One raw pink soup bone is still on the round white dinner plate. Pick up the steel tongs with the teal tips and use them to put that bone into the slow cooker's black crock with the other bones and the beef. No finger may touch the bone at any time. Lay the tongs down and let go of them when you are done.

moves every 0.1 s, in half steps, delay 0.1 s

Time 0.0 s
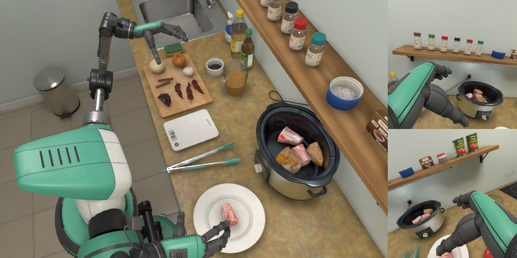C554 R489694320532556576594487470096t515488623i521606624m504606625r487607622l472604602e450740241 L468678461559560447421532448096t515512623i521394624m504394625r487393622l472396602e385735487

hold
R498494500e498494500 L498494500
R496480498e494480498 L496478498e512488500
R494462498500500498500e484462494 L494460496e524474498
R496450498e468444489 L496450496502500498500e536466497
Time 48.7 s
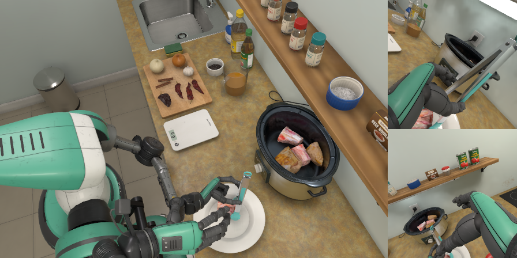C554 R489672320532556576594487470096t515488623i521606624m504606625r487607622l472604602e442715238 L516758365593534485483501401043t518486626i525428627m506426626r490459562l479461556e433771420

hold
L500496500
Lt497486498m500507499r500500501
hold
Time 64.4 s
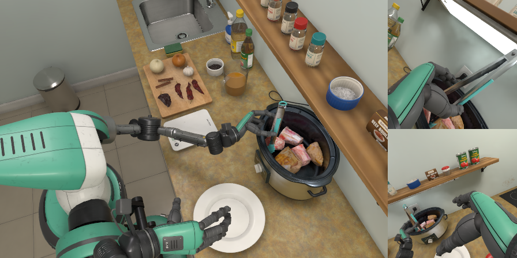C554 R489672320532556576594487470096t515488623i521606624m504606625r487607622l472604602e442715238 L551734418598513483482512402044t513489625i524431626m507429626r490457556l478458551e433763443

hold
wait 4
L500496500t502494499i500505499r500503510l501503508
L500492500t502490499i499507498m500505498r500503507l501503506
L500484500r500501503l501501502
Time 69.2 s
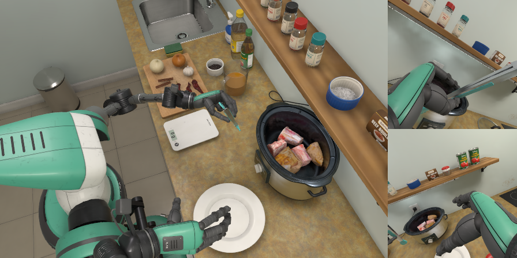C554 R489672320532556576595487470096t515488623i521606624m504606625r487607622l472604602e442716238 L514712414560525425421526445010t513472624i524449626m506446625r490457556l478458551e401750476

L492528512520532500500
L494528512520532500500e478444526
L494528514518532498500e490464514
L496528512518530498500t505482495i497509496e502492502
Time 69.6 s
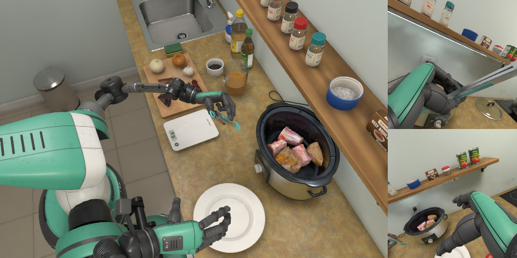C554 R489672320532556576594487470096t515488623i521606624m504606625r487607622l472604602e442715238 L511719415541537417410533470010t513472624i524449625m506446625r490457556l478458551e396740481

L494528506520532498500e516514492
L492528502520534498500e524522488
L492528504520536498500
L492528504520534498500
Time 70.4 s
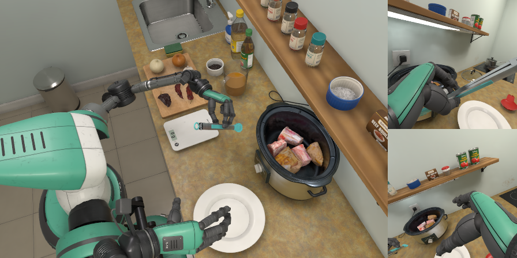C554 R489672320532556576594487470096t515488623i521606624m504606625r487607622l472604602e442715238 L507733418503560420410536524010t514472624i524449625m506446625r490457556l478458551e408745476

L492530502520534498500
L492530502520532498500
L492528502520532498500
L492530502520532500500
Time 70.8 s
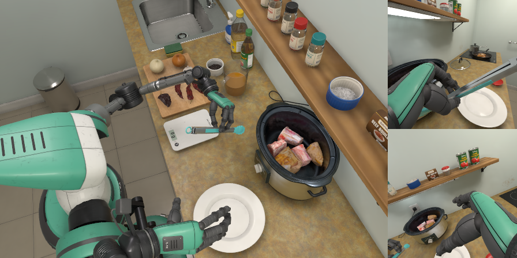C554 R489672320532556576594487470096t515488623i521606624m504606625r487607622l472604602e442715238 L504740419485571431419531550010t514472624i524449625m506446625r490457556l478458551e416745472

L492530502520532500500e536480485
L492530502520532498500
L492528502520532498500
L490532500520532498500
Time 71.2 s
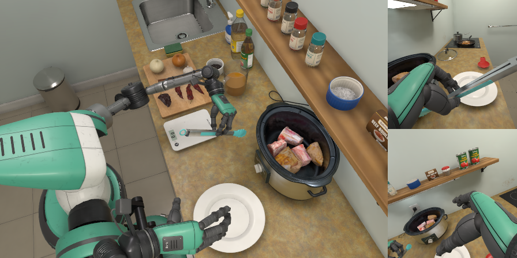C554 R489672320532556576594487470096t515488623i521606624m504606625r487607622l472604602e443716239 L502747420471580447434523571010t514472624i524449625m506446625r490457556l478458551e423741469

L490530498520532498500
L490532498522534498500
L490532500522534498500
L488534500520530498500t503482495i497510496m500505498
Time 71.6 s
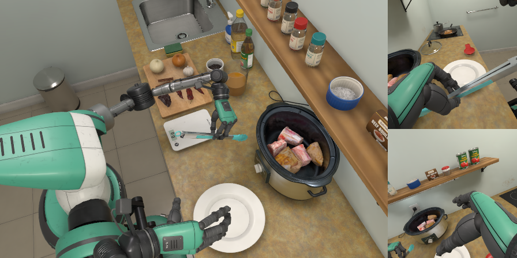C554 R489672320532556576594487470096t515488623i521606624m504606625r487607622l472604602e442716239 L500754420462587468453512588010t514472624i524449625m506446625r490457556l478458551e430739464

L486536498516526498500
L482542496514522498500
L478550496512516498500
L474558494508510496500
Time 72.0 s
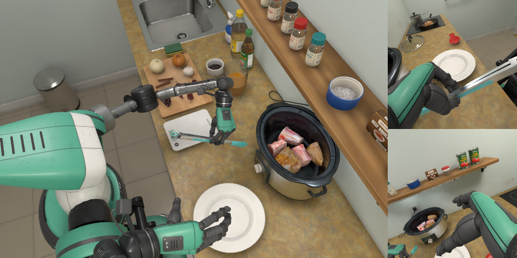C554 R489672320532556576594487470096t515488623i521606624m504606625r487607622l472604602e442716239 L496763420458590486470502595010t513472624i523448626m507446625r490457556l478458551e431740463

L472564492504504494500e468526519
L470566491502500494500
L470564493502500494500m499507496
L472560492502500494500
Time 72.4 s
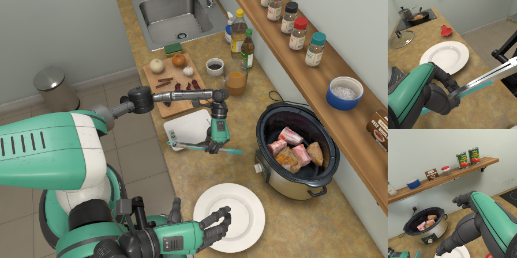C554 R489672320532556576594487470096t515488623i521606624m504606625r487607622l472604602e442715238 L491776419462592490473500596010t513472624i523448626m507446625r490457556l478458551e424746466

L474560492502500494500
L478556494502500494500
L482550496502500494500m499505497
L486542496
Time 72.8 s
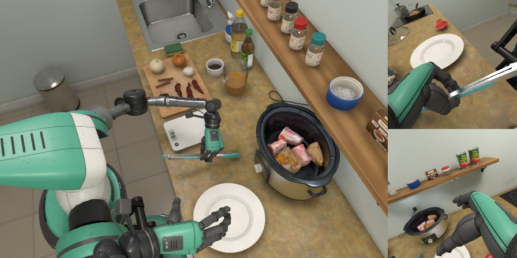C554 R489672320532556576594487470096t515488623i521606624m504606625r487607622l472604602e442715238 L486789418466594491473499596010t513472624i523448626m507446624r490457556l478458551e417751468

L490536498500500496500
L494528498500500496500
L496520498502500496500
L498512500
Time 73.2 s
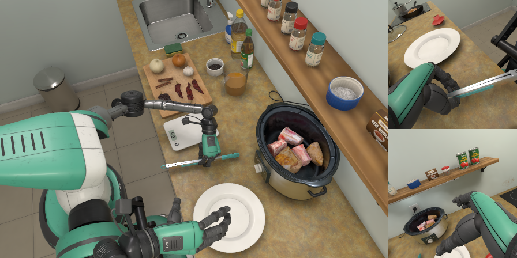C554 R489672320532556576594487470096t515488623i521606624m504606625r487607622l472604602e442715238 L484796417469595491473500596010t513472624i523448626m506446624r490457556l478458551e415753468

L498506500
hold
L500500500
L500500500
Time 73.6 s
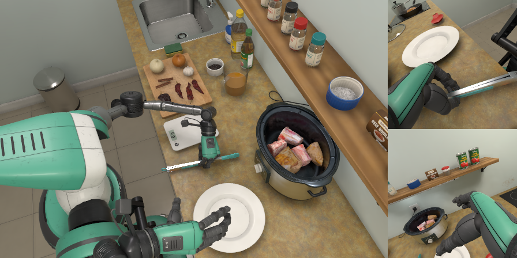C554 R489672320532556576594487470096t515488623i521606624m504606625r487607622l472604602e442715238 L484797417470595492473499596010t513472624i523448626m506446624r490457556l478458551e414754468

Lt503483495i497512495m500505499
Lt502487497i498509496m500503499
Lt501496499i499503499m500501500
Lt500501500i500499500m500500499
Lt500501500i500498500m500499499
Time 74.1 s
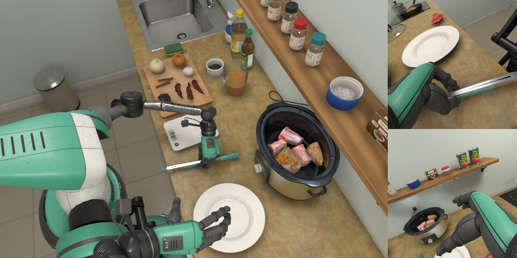C554 R489672320532556576594487470096t515488623i521606624m504606625r487607622l472604602e442715238 L484797417469595492473499596012t513473624i523447626m506445625r490457556l478458551e414754468

Lt500501500i500498500m500498500
Lt501499499i500498499m500498499
Lt501501499i500493500m499494499r500501501l500501501
Lt502506499i501483498m499486499r500502504
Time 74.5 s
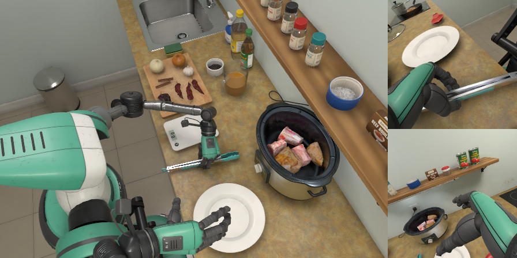C554 R489672320532556576594487470096t515488623i521606624m504606625r487607622l472604602e442715238 L484797417469595492473499596024t513480624i524441626m507439625r490457556l478458551e415754468

Lt503511499i500480498m499480499l500501504
Lt504516500i499477497m499476499r500503504l500501503
Lt503517499i498475496m499477498r500501505l501502506
Lt501511500i499485499m500488500l501501504
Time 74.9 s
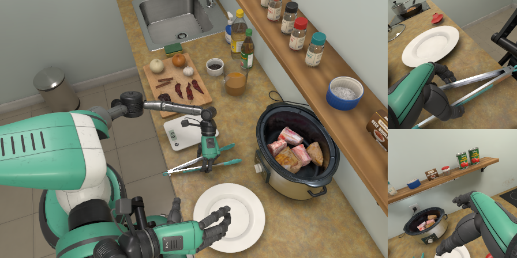C554 R489672320532556576594487470096t515488623i521606624m504606625r487607622l472604602e442715238 L484797417469595492473499596068t516497624i523415623m505412624r490460562l478460555e415754468

Lt499500500i500498501m501500501r500499503l501501504
L500492500t499493501i501506503m501507502r500500502l500500502
L500484500t499491501i501507502r500500502l500500502
L500468502
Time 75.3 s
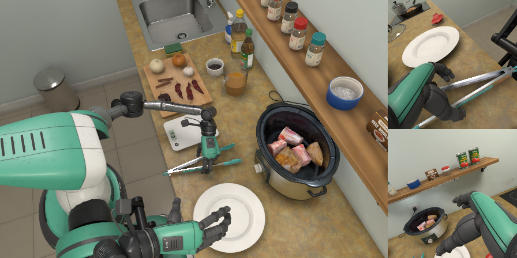C554 R489672320532556576594487470096t515488623i521606624m504606625r487607622l472604602e442715238 L484796417469595492473499596067t515495624i524413625m506413625r490460565l479461559e415753469

L498454502500498500500
L494444504498494504500e496478514
L490442506494490508500t500499500
L486442510492484512500
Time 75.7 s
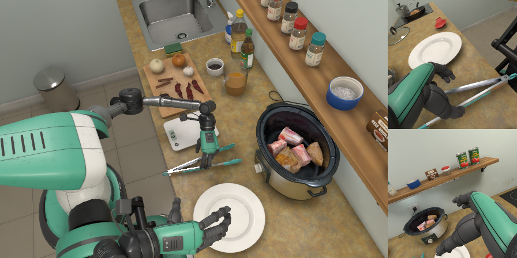C554 R489672320532556576594487470096t515488623i521606624m504606625r487607622l472604602e442715238 L483787418468594490471500596063t515493625i524414625m506414625r490460566l479461560e414751470

L480446514490480516500
L476448516490476520500
L476450518488474522500
L474452518488472522500
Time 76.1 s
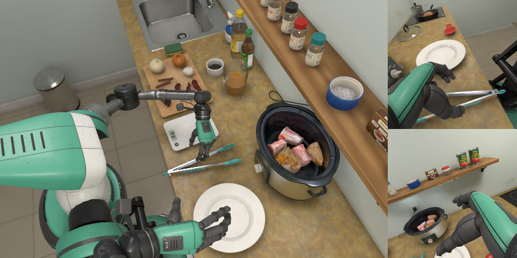C554 R489672320532556576594487470096t515488623i521606624m504606625r487607622l472604602e442715238 L478774421459588476454502589062t515492625i524414625m506414625r490460566l479461560e409747475

L474452518488472522500
L476456518490476520500
L480464516490480518500
L486474510492486512500
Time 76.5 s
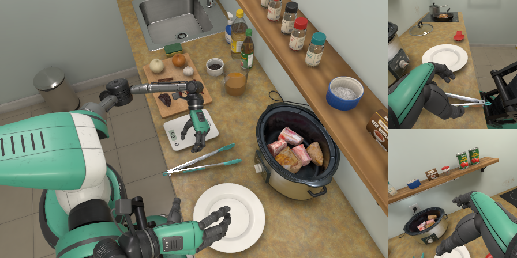C554 R489672320532556576594487470096t515488623i521606624m504606625r487607622l472604602e442715238 L473765424452579462438501579062t515492625i524414625m506414625r490460566l479461560e401744479

L492484506496492508500
L496492502498496504500
hold
L500500500
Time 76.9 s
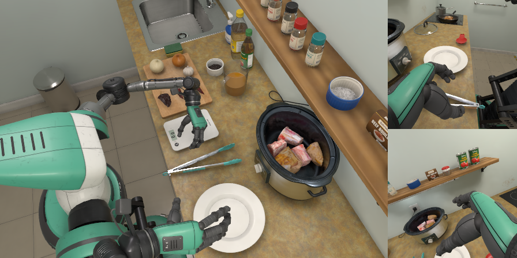C554 R489672320532556576594487470096t515488623i521606624m504606625r487607622l472604602e442715238 L471763424451577458435500576062t515492625i524414625m506414625r490460566l479461560e400743479

hold
hold
hold
hold
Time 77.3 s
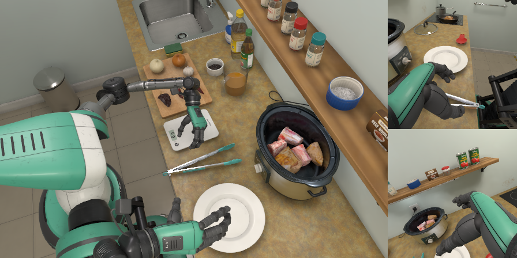C554 R489672320532556576594487470096t515488623i521606624m504606625r487607622l472604602e442715238 L471763424451577458435500576062t515492625i524414625m506414625r490460566l479461560e400743479

hold
hold
hold
hold
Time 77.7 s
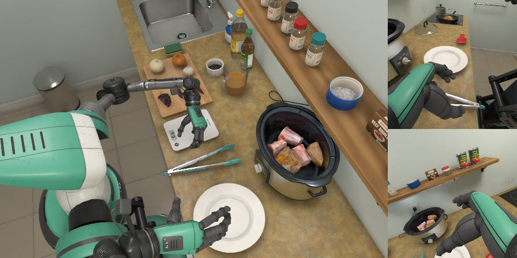C554 R489672320532556576594487470096t515488623i521606624m504606625r487607622l472604602e442715238 L471763424451577458435500576062t515492625i524414625m506414625r490460566l479461560e400743479

done
